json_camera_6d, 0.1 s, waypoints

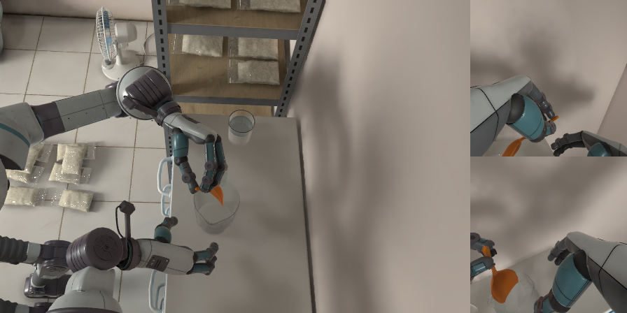R -100 184 1084, 27 -21 94, 82 56 -11, 89, tips 22 3 153, 29 113 154, 5 113 154. L -76 60 1027, 9 100 -4, -95 10 30, 5, tips 22 -44 153, 30 -70 154, 6 -70 155. Camera 2154, 8 -46 -88
{"right": {"position": [-0.100, 0.184, 1.084], "rotation": [0.503, -0.800, -0.328, 0.820, 0.561, -0.113], "gripper": 0.089, "thumb": [0.022, 0.003, 0.153], "index": [0.029, 0.113, 0.154], "middle": [0.005, 0.113, 0.154]}, "left": {"position": [-0.076, 0.060, 1.027], "rotation": [-0.301, -0.016, -0.953, -0.950, 0.096, 0.298], "gripper": 0.005, "thumb": [0.022, -0.044, 0.153], "index": [0.030, -0.070, 0.154], "middle": [0.006, -0.070, 0.155]}}

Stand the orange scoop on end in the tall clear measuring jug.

{"right": {"position": [-0.100, 0.183, 1.083], "rotation": [0.503, -0.797, -0.333, 0.818, 0.564, -0.113], "gripper": 0.090, "thumb": [0.022, 0.003, 0.153], "index": [0.029, 0.113, 0.154], "middle": [0.005, 0.113, 0.154]}, "left": {"position": [-0.075, 0.060, 1.027], "rotation": [-0.296, -0.026, -0.955, -0.951, 0.097, 0.292], "gripper": 0.000, "thumb": [0.023, -0.053, 0.150], "index": [0.030, -0.064, 0.152], "middle": [0.006, -0.066, 0.153]}}
